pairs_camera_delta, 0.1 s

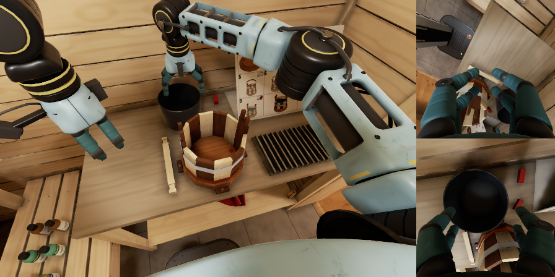R -81 -172 584, -1 46 89, 99 -11 7, 101, tips 18 -59 131, 19 59 131, -19 59 131, -19 -59 131. L -205 9 350, 0 58 81, -71 -57 41, 21, tips 18 18 131, 19 -18 131, -19 -19 131, -19 18 131. Base. Head -15 54. Camera 1363, 0 -58 -81

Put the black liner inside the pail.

R: position x=-27 y=+1 z=+24 rotation rx=+3.9 ry=-5.2 rz=-5.7 grip=+1 thumb thumb_x=+0 thumb_y=+0 thumb_z=+0 index index_x=+0 index_y=+0 index_z=+0 middle middle_x=+0 middle_y=+0 middle_z=+0 ring ring_x=+0 ring_y=-1 ring_z=+0 | L: position x=+0 y=+1 z=+1 rotation rx=+0.0 ry=-0.1 rz=+0.1 thumb thumb_x=+0 thumb_y=+0 thumb_z=+1 index index_x=+0 index_y=+0 index_z=+0 middle middle_x=+0 middle_y=+0 middle_z=+0 ring ring_x=+0 ring_y=+0 ring_z=+0 | base forward=+0 left=+0 turn_left=+0.0
